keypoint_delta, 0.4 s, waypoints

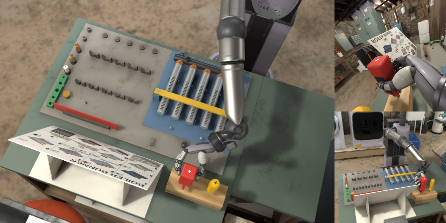R 91 1167 290, -32 34 -88, -94 0 34, 37, tips 13 12 105, 18 61 106, 3 62 105, -11 63 102. Base. Camera 1344, 2 92 39, 100 -3 0

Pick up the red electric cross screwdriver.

R500485499485501506514501495t502528493i499481494m501488497r500496499
